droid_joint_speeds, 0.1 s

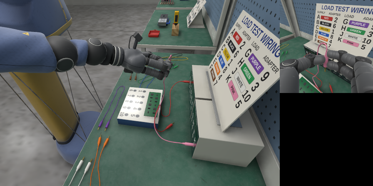R joints 66 88 -96 130 6 -22 167, 710 -402 1120, 86 32 -39, 35 -94 0, 3, tips 0 -14 159, 15 10 160, -15 12 160. Torso joints 844. Base. Camera 639 -906 1416, -5 76 -65, 100 2 -5

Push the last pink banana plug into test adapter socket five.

[-0.43, -0.24, -0.27, 0.16, 1.45, -0.54, -0.83, 1.00, 0.000, 0.000, 0.000, 0.000, 0.000, 0.000, 0.000, 0.000, 0.000, 0.000, -0.001, 0.000, -0.01]
